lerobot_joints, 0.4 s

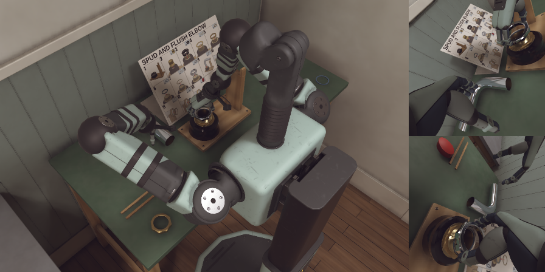R joints 136 -17 -13 123 -31 14 -52, 452 -165 916, 9 -33 -94, 59 78 -22, 63, tips 12 3 105, 20 78 105, 5 79 105, -9 36 47. L joints 122 23 44 115 26 14 -41, 493 54 947, 0 0 -100, -82 58 0, 76, tips 13 5 105, 18 -84 105, 3 -84 105, -10 -84 102. Torso joints 754. Base. Camera -239 533 2013, 43 -44 -79, -72 -70 0
{"right_j1.pos": 136.1, "right_j2.pos": -17.3, "right_j3.pos": -12.8, "right_j4.pos": 123.5, "right_j5.pos": -30.6, "right_j6.pos": 13.9, "right_j7.pos": -51.8, "right_grip.pos": 78, "right_thumb_x.pos": 12.4, "right_thumb_y.pos": 2.9, "right_thumb_z.pos": 104.7, "right_index_x.pos": 19.6, "right_index_y.pos": 77.9, "right_index_z.pos": 105.2, "right_middle_x.pos": 5.3, "right_middle_y.pos": 78.6, "right_middle_z.pos": 105.1, "right_ring_x.pos": -9.1, "right_ring_y.pos": 36.5, "right_ring_z.pos": 46.6, "left_j1.pos": 122.4, "left_j2.pos": 23.3, "left_j3.pos": 44.3, "left_j4.pos": 114.6, "left_j5.pos": 26.1, "left_j6.pos": 13.9, "left_j7.pos": -40.7, "left_grip.pos": 94, "left_thumb_x.pos": 12.6, "left_thumb_y.pos": 4.8, "left_thumb_z.pos": 104.8, "left_index_x.pos": 17.6, "left_index_y.pos": -83.9, "left_index_z.pos": 105.1, "left_middle_x.pos": 3.4, "left_middle_y.pos": -83.8, "left_middle_z.pos": 105.5, "left_ring_x.pos": -10.2, "left_ring_y.pos": -83.6, "left_ring_z.pos": 102.4, "t1.pos": 754.1, "forward.pos": 0.0, "left.pos": 0.0, "turn_left.pos": 0.0}

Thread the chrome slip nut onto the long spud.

{"right_j1.pos": 134.6, "right_j2.pos": -13.0, "right_j3.pos": -10.3, "right_j4.pos": 122.8, "right_j5.pos": -26.4, "right_j6.pos": 14.3, "right_j7.pos": -54.2, "right_grip.pos": 60, "right_thumb_x.pos": 13.8, "right_thumb_y.pos": 24.4, "right_thumb_z.pos": 103.2, "right_index_x.pos": 18.9, "right_index_y.pos": 67.8, "right_index_z.pos": 106.3, "right_middle_x.pos": 4.7, "right_middle_y.pos": 68.5, "right_middle_z.pos": 105.0, "right_ring_x.pos": -9.2, "right_ring_y.pos": 36.6, "right_ring_z.pos": 46.6, "left_j1.pos": 122.3, "left_j2.pos": 23.3, "left_j3.pos": 44.3, "left_j4.pos": 114.6, "left_j5.pos": 26.0, "left_j6.pos": 14.0, "left_j7.pos": -40.7, "left_grip.pos": 94, "left_thumb_x.pos": 12.6, "left_thumb_y.pos": 4.8, "left_thumb_z.pos": 104.8, "left_index_x.pos": 17.5, "left_index_y.pos": -83.8, "left_index_z.pos": 105.1, "left_middle_x.pos": 3.4, "left_middle_y.pos": -84.0, "left_middle_z.pos": 105.5, "left_ring_x.pos": -10.2, "left_ring_y.pos": -83.2, "left_ring_z.pos": 102.3, "t1.pos": 754.9, "forward.pos": -0.1, "left.pos": -0.1, "turn_left.pos": 0.0}
